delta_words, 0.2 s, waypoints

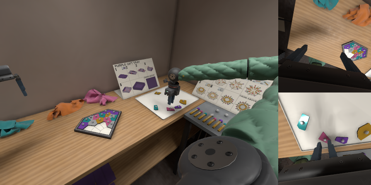R 226 481 712, 0 100 0, 76 0 65, 20. L -535 256 404, 0 100 0, 67 0 74, 110. Base. Camera 551, 0 49 87, 100 0 0

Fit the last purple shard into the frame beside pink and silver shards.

R right 50 down 10 away 20 cw 2 L right 0 tipaway 0 B500500500
